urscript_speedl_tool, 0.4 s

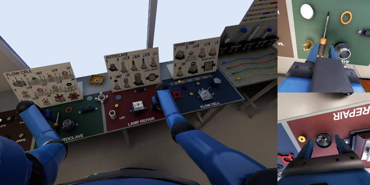R 141 871 474, 0 100 0, -97 0 -24, 73. L -576 821 345, -2 99 10, 98 0 21, 39. Base. Camera 910, 0 82 57, 100 0 0

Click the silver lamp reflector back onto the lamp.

speedl(in_tool([0.000, 0.001, 0.019, -0.01, -0.01, 0.00]), a=5) # right
rq_move(165) # right
speedl(in_tool([0.011, 0.002, -0.094, 0.00, 0.00, 0.00]), a=5) # left
rq_move(150) # left
set_base([0.000, 0.000, 0.000])
